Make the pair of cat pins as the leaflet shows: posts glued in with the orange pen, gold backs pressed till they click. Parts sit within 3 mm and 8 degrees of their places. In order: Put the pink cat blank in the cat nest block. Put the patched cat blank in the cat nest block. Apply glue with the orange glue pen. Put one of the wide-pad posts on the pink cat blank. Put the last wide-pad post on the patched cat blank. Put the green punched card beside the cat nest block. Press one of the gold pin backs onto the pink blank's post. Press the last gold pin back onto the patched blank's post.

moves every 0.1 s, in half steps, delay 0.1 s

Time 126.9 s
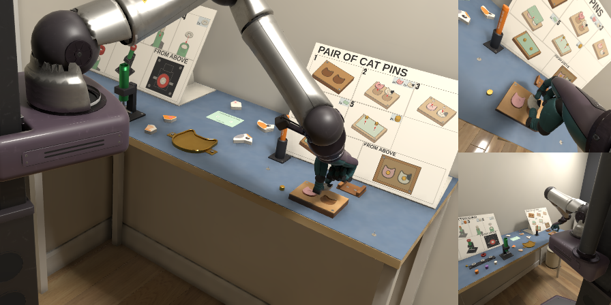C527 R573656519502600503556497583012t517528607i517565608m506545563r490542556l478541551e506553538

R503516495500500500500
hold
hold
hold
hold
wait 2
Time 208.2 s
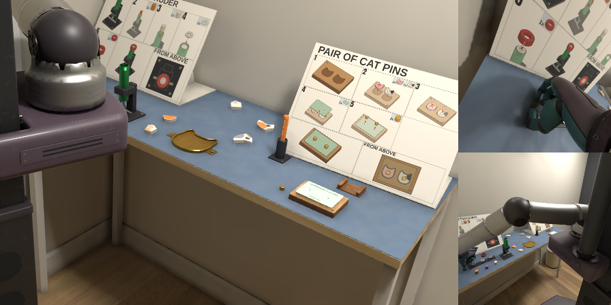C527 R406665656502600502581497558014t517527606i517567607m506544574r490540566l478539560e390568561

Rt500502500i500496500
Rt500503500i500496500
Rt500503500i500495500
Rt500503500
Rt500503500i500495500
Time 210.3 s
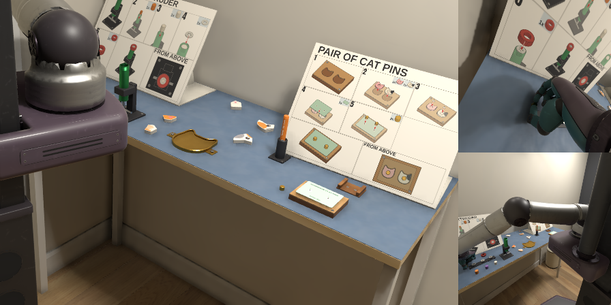C527 R406665656502600502581497558001t518534606i518557608m506544565r490540558l479540553e390568561

R526428485503500499500m500501498r499501499l500501499
R546408475506500499500
R569394465507500500500
R581390456507500500500r500501499
R592390451509500501500t500507496i502492495
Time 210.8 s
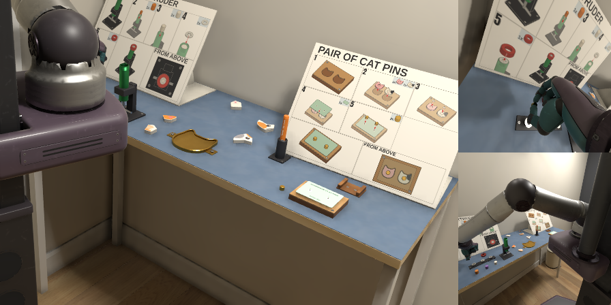C527 R414650653503600505581495558002t518534606i518557608m506545562r490541557l478542552e389555557

R596396444509500501500t500508495i502491494r500502499l500500499
R603406437508500498500t500510495i502489494
R605420429506500499500t501511494i502488492
R611438420504500498500t501513493i503487491
R613456412t501514492i503486490
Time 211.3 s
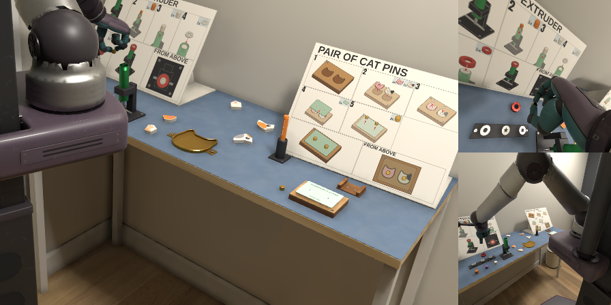C527 R433631642503599510581492558002t518534606i519556608m506545562r490543556l478542551e391534548

R615476406t501515491i502484490
R613494401501502498500i503484490
R613506398499502497500
R611512397
R611514397498500496500
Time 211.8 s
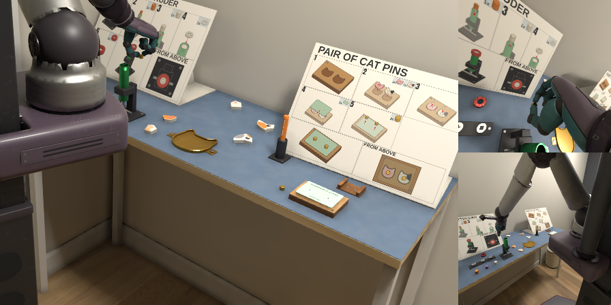C527 R455628624504599511581490558002t518534606i519556608m506545562r490543556l478542551e397522543

R611516397
R611518397498500496500
R609518396
R609516396
R609516396497500498500t501514493i503486491
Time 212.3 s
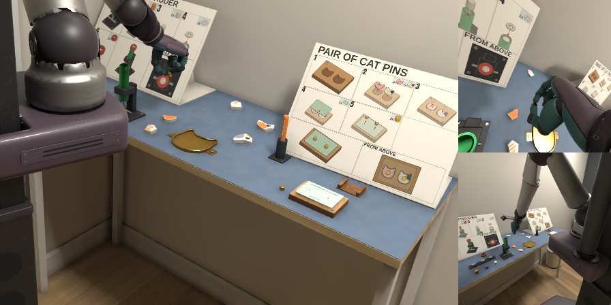C527 R477632604506599510581490558002t518534606i519556608m506545562r490543556l478542551e405519544

R609516396t501512494i503487492e570498532
R609518396t501513493i503486491e574506536
R609518396499500497500i503487492e580510538
R609518396499502497500i503486491e590514537
R609516396498500496500t501515492i503485490e598516535
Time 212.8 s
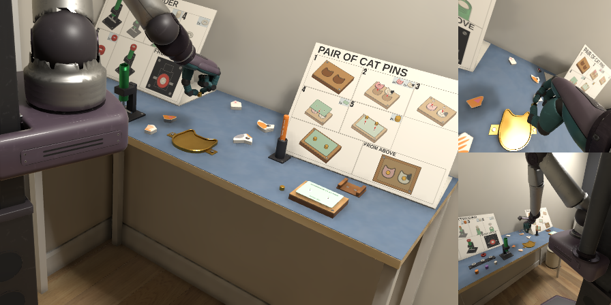C527 R499635584507599508581489558002t518534607i518556608m506545562r490543556l478542551e419518550

R609516396t502516491e604520534
R609516396t501512494i502488492e610526531
R609516396498500499500t501510494i501490493
R609516396498502499500t501508496i501491495
R609516396498502496500t501507496i501492495e625536511
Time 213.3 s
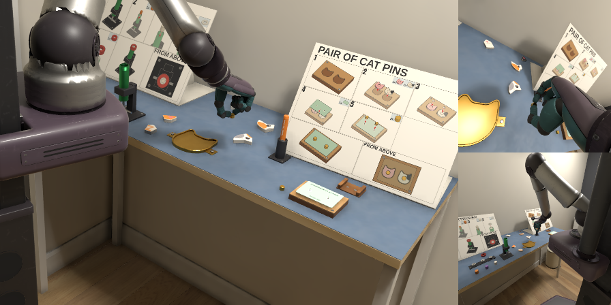C527 R520639564509599507580489559002t517534607i518556608m506545562r490543556l478542551e440522557

R609518396t501508496i502491495e626542505
R611520397498500499500t501510495i501490494e629546497
R613522398496500502500t501507496i501492495e632546485
R612524400497500505500t501508496e632546473
R613528401496500507500t501510495i500490493e630548465
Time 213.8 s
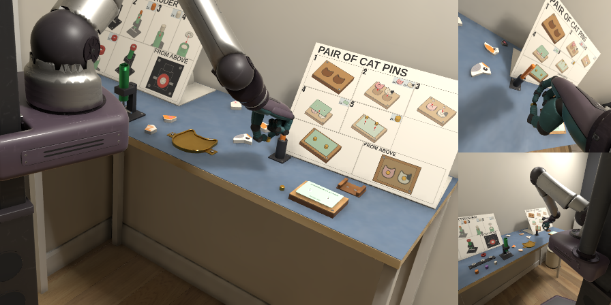C527 R542643544509599505581490558002t518534607i520556608m506545562r490543556l478542551e465530557

R611532404495500508500t501511494i501489492e625550458
R605538410495500508500t501513493i502487491e616556457
R594542420495500508500t501515492i503486491e602558457
R567546441t501516491i503485490
R539544463
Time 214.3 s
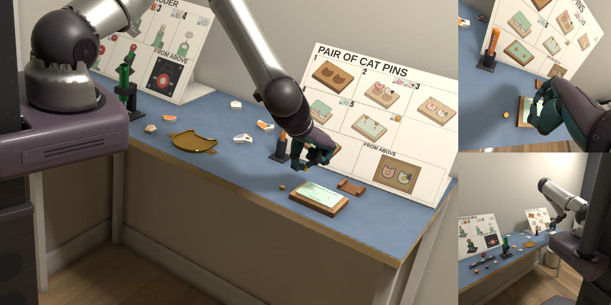C527 R563650527503600502581497559002t518534607i519556608m506545562r490543556l478542551e489540549

R516532482i503485489
Rt502514492i502486490
R501506498t501509495i501490493
Rt501507496i501492495
hold
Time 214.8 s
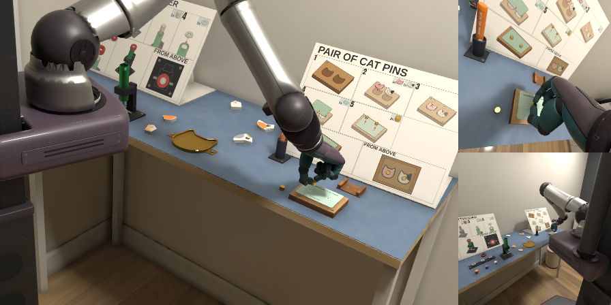C527 R566655524502600501581497559002t517534607i518556608m506545562r490543556l478542551e495546547

hold
hold
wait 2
R497500501
hold
hold
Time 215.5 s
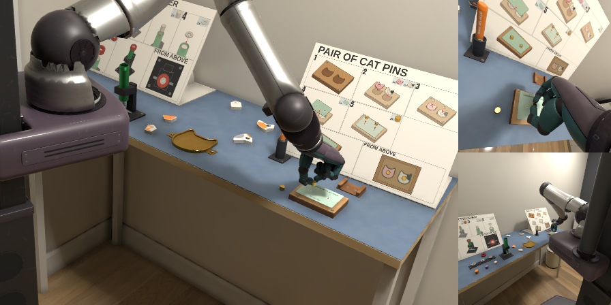C527 R566655524503600501581497559002t518534607i518556608m506545562r490543556l478542551e495546547

hold
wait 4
R493502503
R490506505
R489508507
R493510503
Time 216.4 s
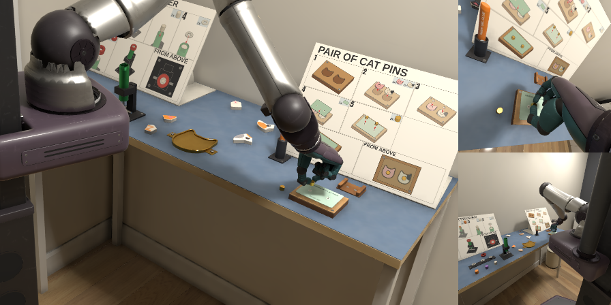C527 R566656525503600501581497559002t518534607i519556608m506545562r490543556l478542551e495546547

R496510500
R498510499
R499510497
R499510497
hold
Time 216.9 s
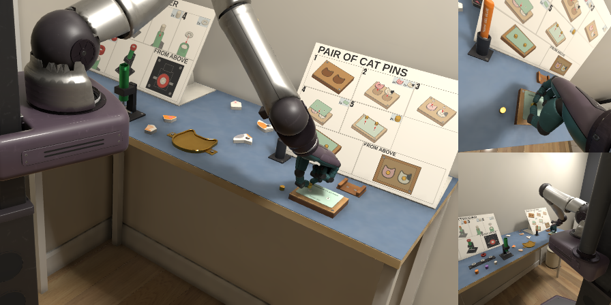C527 R565658525503600501581497559002t518534607i519556608m506545562r490543556l478542551e495547548

Rt500509496i502491494
Rt500510495i502489493
Rt501512494i503488492
R498504499t501514493i502487492
Rt501515492i502485491
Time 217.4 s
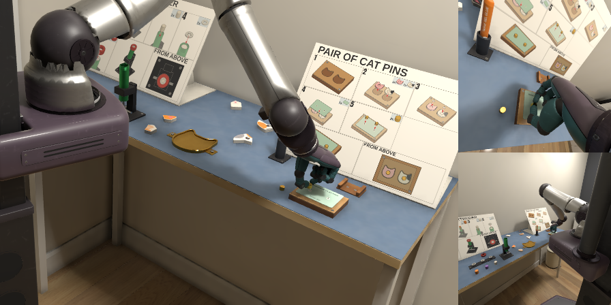C527 R565658525503600501581497559002t518534607i519556608m506545562r490543556l478542551e495548548

Rt501516491i503485490
hold
hold
R498496499
R499486497
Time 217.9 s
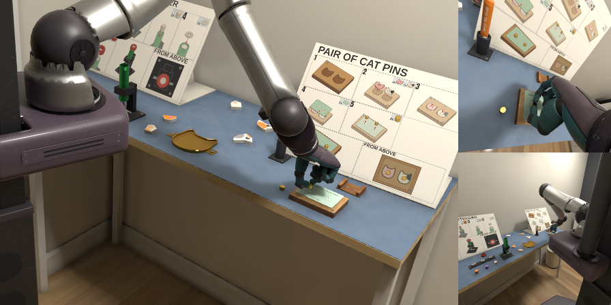C527 R565658525503600501581497559002t518534607i519556608m506545562r490543556l478542551e495548548

R502480497
R504478493t501512494i501488493
R503484492t501507497i501492496
hold
Ri498493495
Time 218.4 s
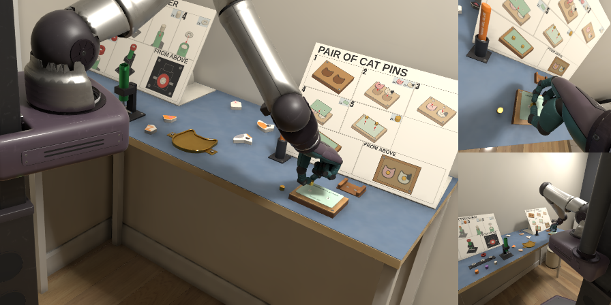C527 R566655524503600501581497559001t517534607i521555608m506545562r490543556l478542551e495545547

hold
hold
hold
hold
hold
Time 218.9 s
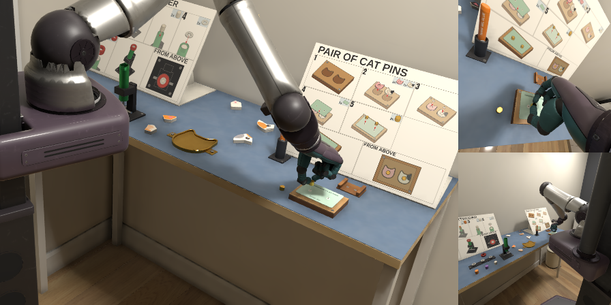C527 R566655524503600501581497559002t518534607i519555608m506545562r490543556l478542551e495545547

R502502501
R502508501
R502510501
R500512500e500514507
R500510500
R500510500
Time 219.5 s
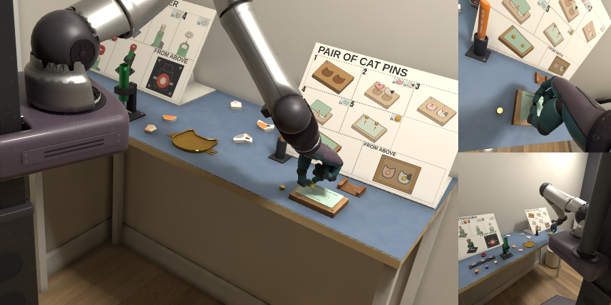C527 R566657525503600501581497559002t518534607i519555608m506545562r490543556l478542551e495546547

R500510500
R499510497
hold
Rt501510495i501491495
Rt501508495i501492495
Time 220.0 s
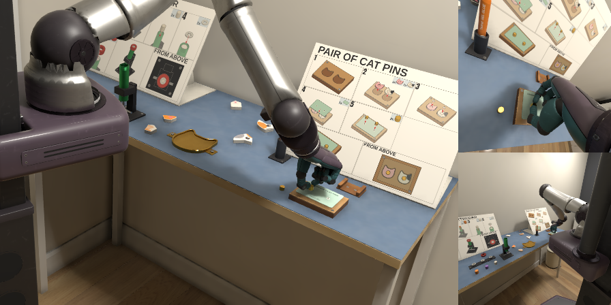C527 R566659525502600501581497559002t518533607i519555608m506545562r490543556l478542551e496548548

Rt501510495
Rt501511494i502490494
R500500500t501513493i503489493
Rt501517490i503486490m500500501
R500504500t502524484i505480484
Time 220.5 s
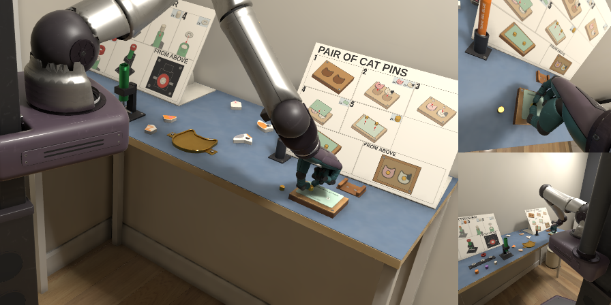C527 R566659525503600501581497559002t518533607i519555608m506545562r490543556l478542551e496549548

R500506500i505479483
R500508500t503526483i505478483
R500510500
R500512500m500500499
R500514500
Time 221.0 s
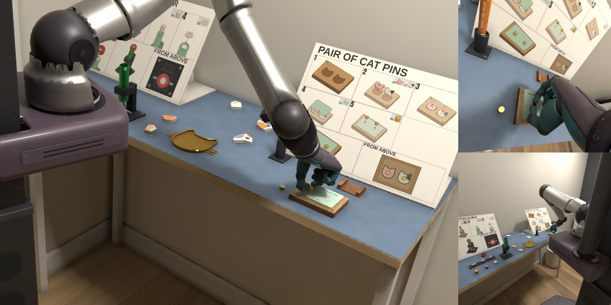C527 R566659525503600501581497559002t518533607i519555608m506545563r490543556l478542551e496549548

R500516500
R500518500
R500518500
hold
R500518500499500502500
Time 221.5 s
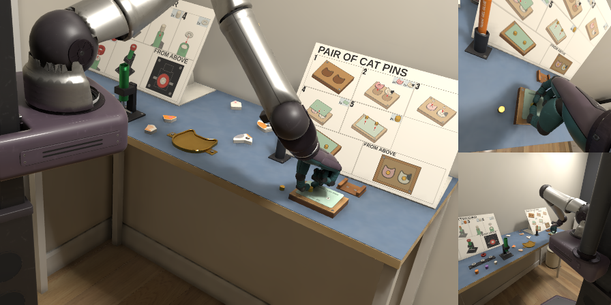C527 R566660525503600501581497559002t519533607i519555608m506545562r490543556l478542551e497549548

hold
hold
hold
R500520500
R500522500
hold
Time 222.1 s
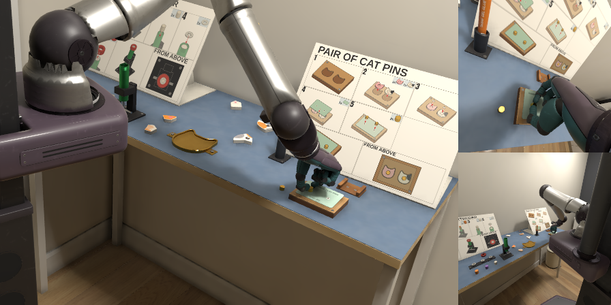C527 R566660525503600501581497558002t519533607i519555608m506545562r490543556l478542551e496549548

hold
hold
R500524500
R500526500
hold
hold
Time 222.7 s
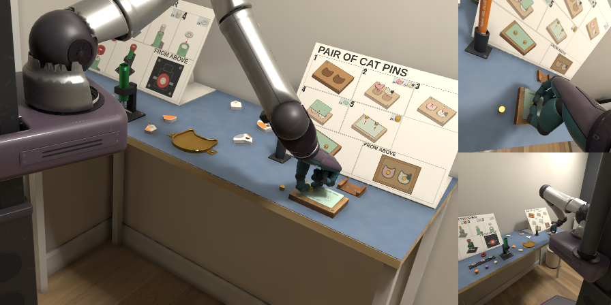C527 R566660525503600501581497558002t519534606i519556608m506545562r490543556l478542551e497550548

hold
hold
R500516500
R500506500
R501500498
R501496498
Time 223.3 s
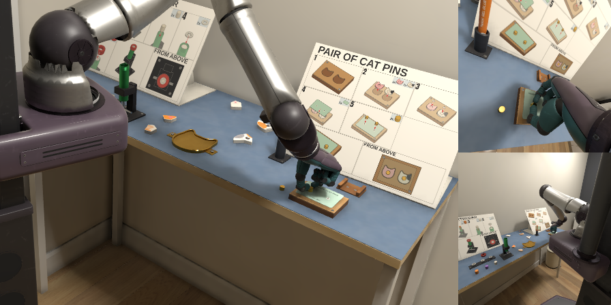C527 R566660525503600501581498559002t519534607i519556608m506545562r490543556l478542551e496549547

hold
hold
hold
R500496500
hold
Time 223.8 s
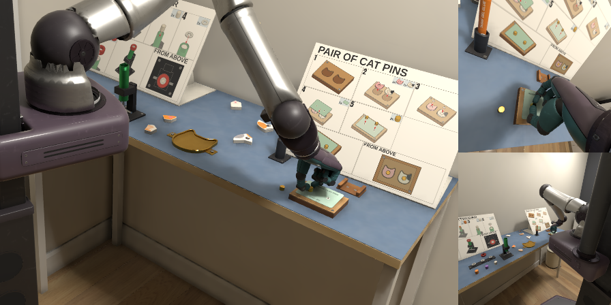C527 R566659525502600501581498559002t519533608i519555609m506545562r490543556l478542551e496549547

R500496500
R500494500t502526481i505478482
hold
hold
R499498497
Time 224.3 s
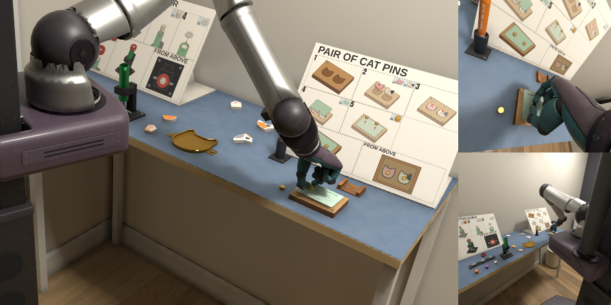C527 R566659525502600501581498559002t518534608i519555609m506545562r490543556l478542551e496548547

Rt502522485i504481485
Rt501518488i503484489m500501499r500501499l500501499
Rt500514491i502488492
Rt500513492r500500499
Rt501513492l501500501
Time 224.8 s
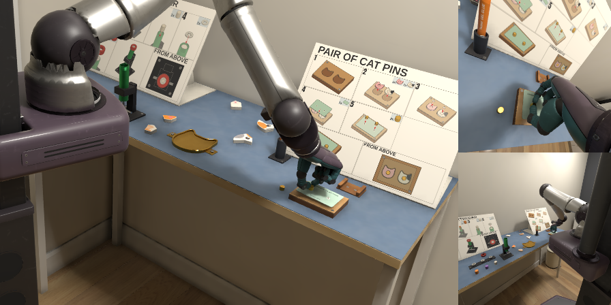C527 R566658525502600501581498559002t518534607i520555609m506546561r490544555l478542550e496548547

hold
hold
R497498498m500499501r500500501
hold
hold
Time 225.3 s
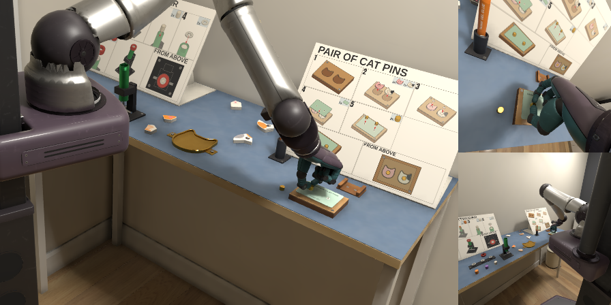C527 R566658525502600501581498559001t518534607i521555609m506545562r490543555l478542551e496548547

hold
hold
R498500499503500502500
R498502499505500503500
R498504499507500504500e510508495
R497504498507500504500
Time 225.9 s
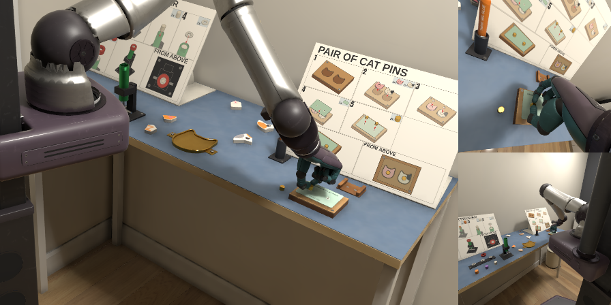C527 R566658525502600502581498559001t518534607i521555609m506545562r490543556l478542551e496547547

hold
R499502497
hold
R498500499
Rt502513493
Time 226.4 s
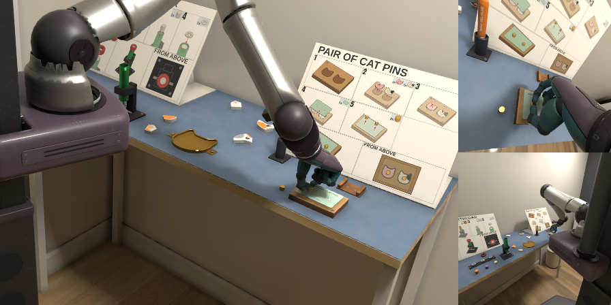C527 R566659525500600505581498558001t518534607i521555609m506545562r490543556l478542551e498548546

hold
hold
hold
R498502499
R500506500
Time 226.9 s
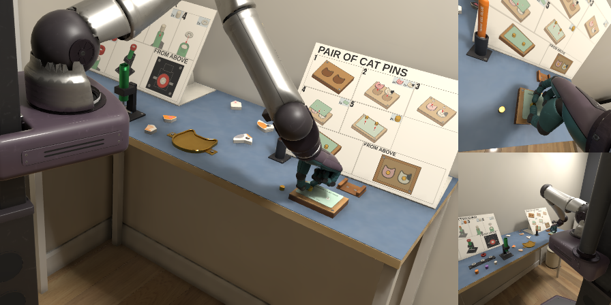C527 R566659525500600505581498558001t518534607i521555609m506545562r490543556l478542551e498548546

R500508500
R498510499t503514492i501487491
R498512499t503517490i501485489
R498514499t504519489i503483488
R498516499t503521487i505481486
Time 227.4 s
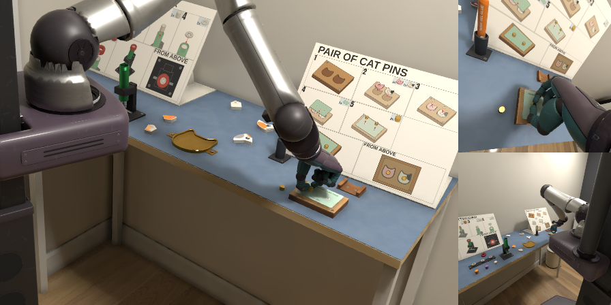C527 R566660524500600505581497558002t519534607i518556609m506545562r490543556l478542551e498549546

R498518499t503523486i505479485
Rt503525484i506478483
Rt501525484i505477482
R500516500
hold
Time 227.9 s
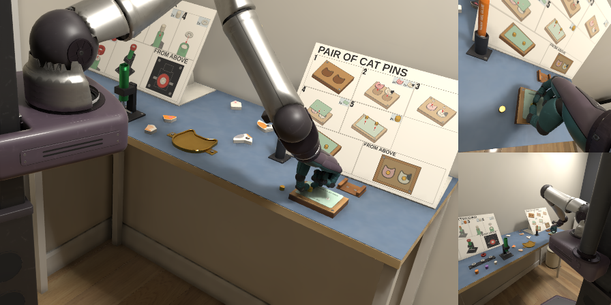C527 R566660524500600505581497558002t520534606i518556609m506545562r490543556l478542551e498549546

hold
hold
hold
R500508500
R500500500t501520489i504482487
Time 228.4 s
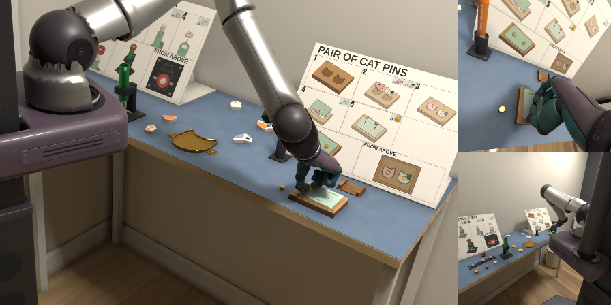C527 R566660524500600505581497558002t519534606i519556609m506545562r490543556l478542551e498549546

R498498499t500507497i501493497
Rt500499500i500501500
Rt500496501i500503500
R498500499t501494501i500506500
Rt499494500i499508500m500499505r500498503l501498502
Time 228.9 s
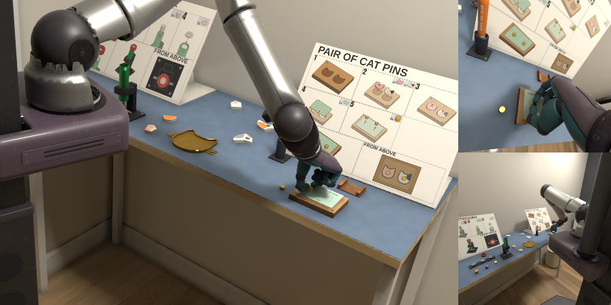C527 R566660525500600505581498558003t519533607i519556609m506545562r490543556l478542551e498549546

Rt499500499i499505499m500499506r500499503l501497504
Rm500500506r500498506l500499504
R499496497m500500506r500499503l500499503
R498478499t499501500m500500506
R493462500498498499500t499499500i500501500m500500502r500500502l500500502
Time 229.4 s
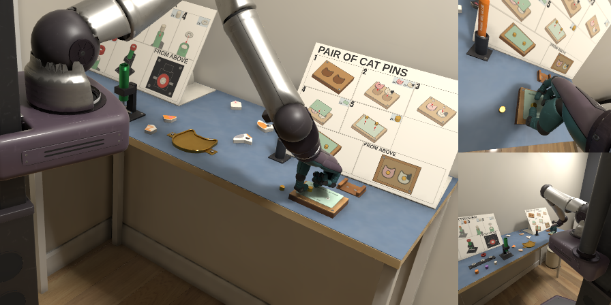C527 R566660525500600505581498558009t518530606i518564608m506544570r490541561l478540555e498549546

R468460513491490492500m500500502l500500502e456470525
R440474524482482484500i500501500e432480549
R420494535476476478500m500500502r500500502l500500502e416496568
R417510535474474477500e414510571
R435526525480480483500r500500502e436526557
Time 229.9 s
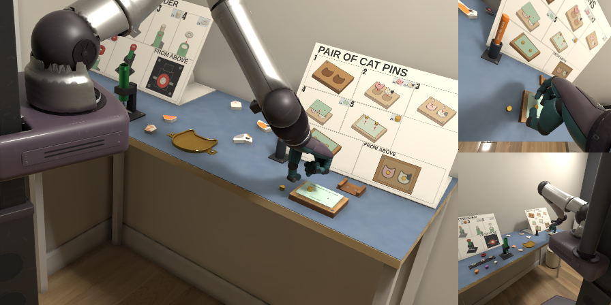C527 R559655528506600498576497564010t517529606i518565608m506544574r490541564l478540558e489544551

R458536514487488490500
R481530505493494496500r500499501l501499501
hold
hold
R498502499
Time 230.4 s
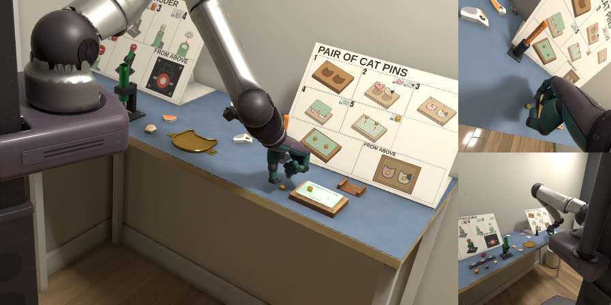C527 R551660531514598489570498571010t517529606i518565608m506544574r490540566l479539560e481549559

hold
hold
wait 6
R499510497503500499500
R499522497504500498500
R499530497
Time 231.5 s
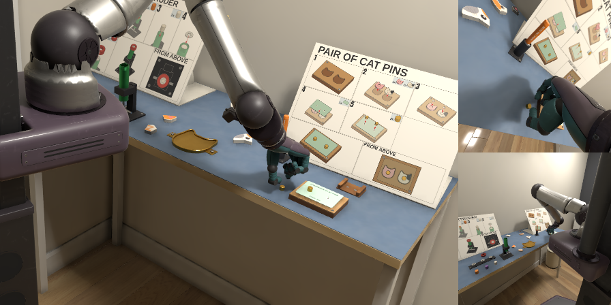C527 R551661531514598489570498572010t517529606i518565608m506544574r490540566l479539560e482549559

R499528497
R499520497
hold
hold
Rt500505500i500495500
